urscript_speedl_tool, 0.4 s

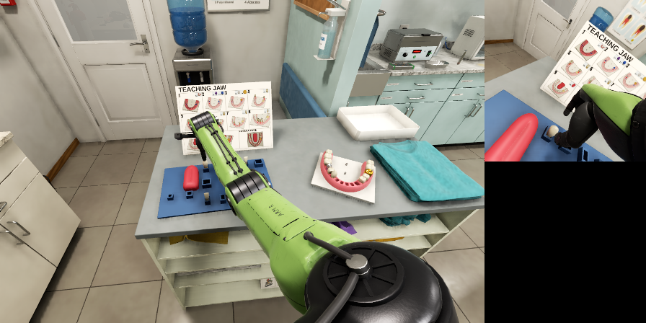R -151 561 672, -2 100 -1, -16 1 99, 23, tips 15 20 125, 15 74 126, 7 43 74, -10 40 66. Base. Head -42 42. Camera 662, 0 67 74, 100 0 0

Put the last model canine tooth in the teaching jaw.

speedl(in_tool([0.000, 0.001, 0.111, 0.01, 0.02, -0.02]), a=5)
rq_move(194)
set_thumb([0.000, 0.000, 0.000])
set_index([0.000, 0.000, 0.000])
set_middle([0.000, 0.000, 0.000])
set_ring([0.000, 0.000, 0.000])
set_base([0.000, 0.000, 0.000])
set_head([0.00, 0.00])
